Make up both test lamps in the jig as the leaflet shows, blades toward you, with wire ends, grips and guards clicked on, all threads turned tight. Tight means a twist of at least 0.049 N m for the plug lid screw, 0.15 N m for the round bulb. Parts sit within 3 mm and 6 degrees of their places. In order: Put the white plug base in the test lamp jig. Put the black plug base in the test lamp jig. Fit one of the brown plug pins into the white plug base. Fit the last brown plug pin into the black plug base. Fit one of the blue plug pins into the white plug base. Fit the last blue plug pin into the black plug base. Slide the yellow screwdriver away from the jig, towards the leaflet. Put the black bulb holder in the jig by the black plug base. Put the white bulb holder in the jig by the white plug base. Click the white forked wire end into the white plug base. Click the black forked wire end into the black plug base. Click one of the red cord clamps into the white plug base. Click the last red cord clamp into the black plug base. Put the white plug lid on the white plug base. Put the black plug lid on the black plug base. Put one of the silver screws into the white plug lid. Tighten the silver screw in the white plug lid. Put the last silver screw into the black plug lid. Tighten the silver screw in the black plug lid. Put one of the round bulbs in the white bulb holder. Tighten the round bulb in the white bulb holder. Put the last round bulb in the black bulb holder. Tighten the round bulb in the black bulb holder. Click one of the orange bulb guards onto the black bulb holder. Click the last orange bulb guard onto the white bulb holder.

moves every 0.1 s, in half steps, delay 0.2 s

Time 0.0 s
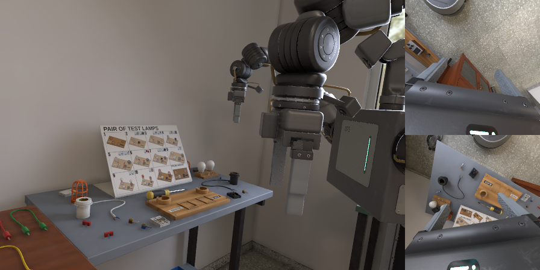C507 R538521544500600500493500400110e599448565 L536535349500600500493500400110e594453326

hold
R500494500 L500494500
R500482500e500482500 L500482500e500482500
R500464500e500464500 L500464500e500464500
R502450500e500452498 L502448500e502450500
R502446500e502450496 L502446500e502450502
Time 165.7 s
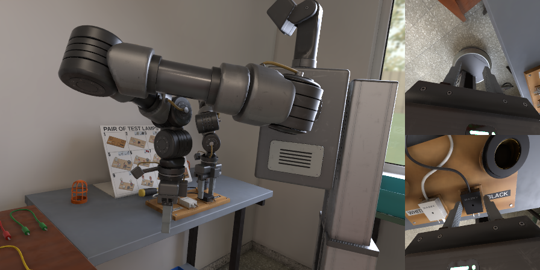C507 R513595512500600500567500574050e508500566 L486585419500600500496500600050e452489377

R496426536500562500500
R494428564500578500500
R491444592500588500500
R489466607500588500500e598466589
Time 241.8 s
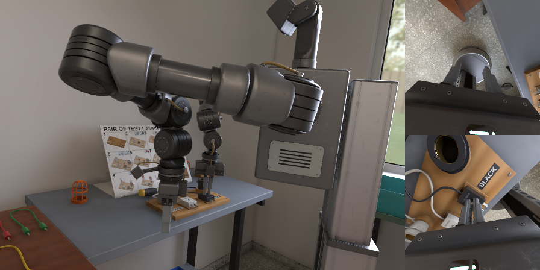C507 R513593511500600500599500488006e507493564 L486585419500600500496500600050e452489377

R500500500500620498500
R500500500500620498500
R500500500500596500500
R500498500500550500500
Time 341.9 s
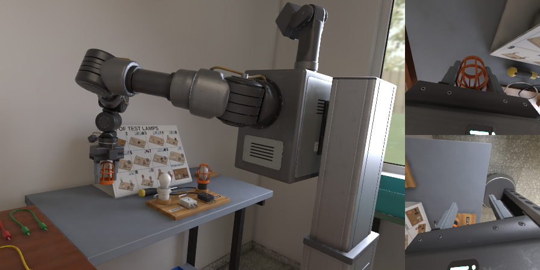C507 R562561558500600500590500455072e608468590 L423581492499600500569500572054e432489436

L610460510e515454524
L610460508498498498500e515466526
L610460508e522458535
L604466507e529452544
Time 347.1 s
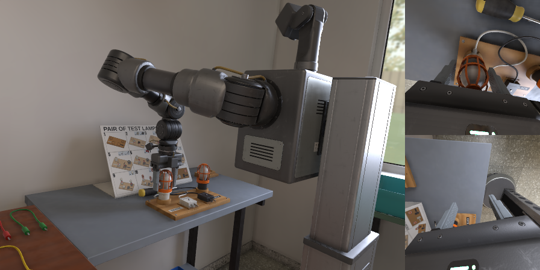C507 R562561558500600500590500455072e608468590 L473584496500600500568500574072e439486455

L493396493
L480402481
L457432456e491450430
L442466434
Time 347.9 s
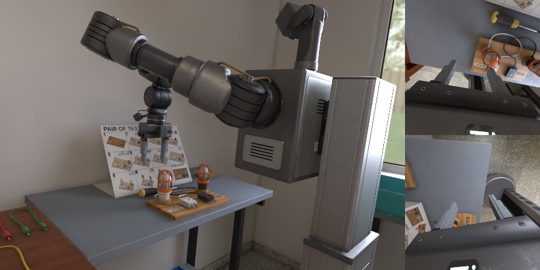C507 R562561558500600500590500455072e608468590 L463557481500600501568500574072e436467433

L501506440
L499508456
L499510474
L500510486
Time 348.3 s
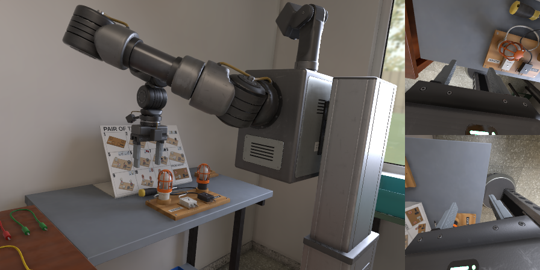C507 R562560558500600500590500455072e608468590 L462558466500600501568500574072e433469416

L501508494e500498498
L500506496
hold
hold
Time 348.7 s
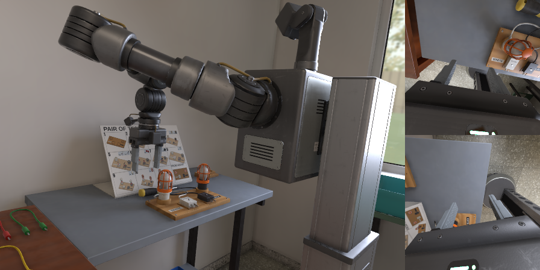C507 R562561558500600500590500455072e608468590 L462560463500600500568500574072e433470413

L500500500
hold
hold
hold
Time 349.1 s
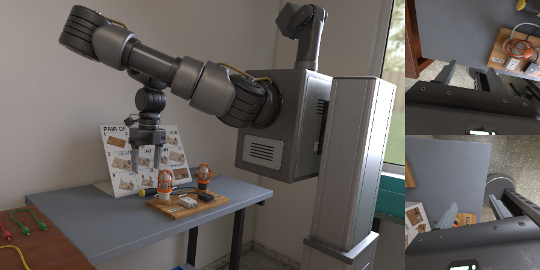C507 R562561558500600500590500455072e608468590 L462560462500600500568500574072e433470413

hold
hold
hold
hold
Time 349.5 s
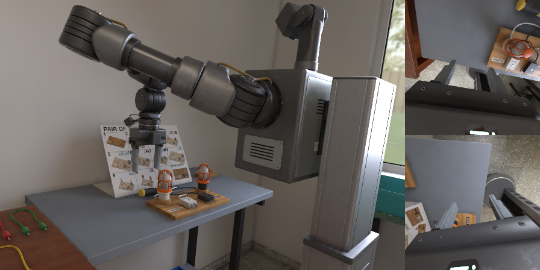C507 R562561558500600500590500455072e608468590 L462560462500600500568500574072e433470413

done
